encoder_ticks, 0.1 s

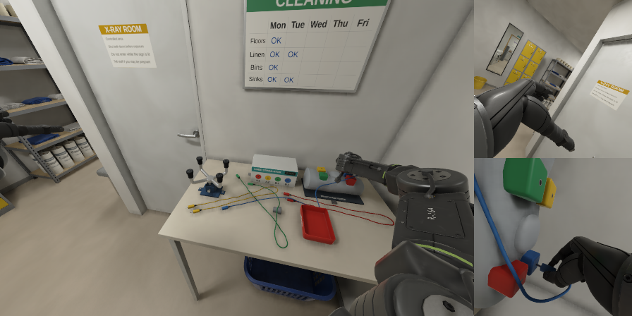R joints 93 80 -123 57 28 -35 26, 425 -824 144, -26 -81 -52, 95 -30 -2, 2, tips 14 29 104, 13 50 105, 6 38 53, -9 36 47, -18 35 43. L joints 121 55 -101 125 24 -75 161, 579 174 493, 86 -48 -18, -51 -83 -23, 81, tips 13 10 103, 18 -89 104, 3 -89 105, -11 -90 102, -24 -88 86. Torso joints 773. Base. Head -28 33. Camera 132 -44 604, 74 -39 -55, -47 -88 0
3108,2959,653,2691,2370,1649,2341,2,14,29,104,13,50,105,6,38,53,-9,36,47,-18,35,43,3420,2672,904,3469,2316,1189,3877,81,13,10,103,18,-89,104,3,-89,105,-11,-90,102,-24,-88,86,773,0,0,2048,1730,2423

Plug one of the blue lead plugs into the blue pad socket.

3091,2952,650,2678,2365,1661,2363,0,14,38,101,14,42,102,6,38,53,-9,36,47,-18,34,44,3420,2671,904,3468,2316,1189,3878,81,13,10,103,18,-89,104,3,-89,105,-11,-90,102,-24,-88,86,773,0,0,2048,1732,2425
